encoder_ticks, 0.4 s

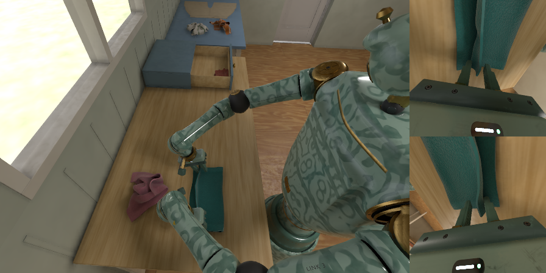R joints 67 13 -77 57 119 -118 -7, 471 -111 30, -40 1 -92, 92 0 -40, 28. L joints 71 19 -88 64 124 -111 -8, 460 129 31, -40 -1 -92, -92 -2 40, 28. Torso joints 354. Base. Camera 444 336 813, 2 -63 -77, -100 -6 2
2807,2200,1170,2702,3405,700,1965,28,2858,2260,1052,2776,3457,789,1961,28,354,0,0,2048

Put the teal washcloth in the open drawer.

2820,2210,1186,2728,3313,758,1942,28,2861,2263,1066,2784,3375,839,1941,28,354,0,0,2048
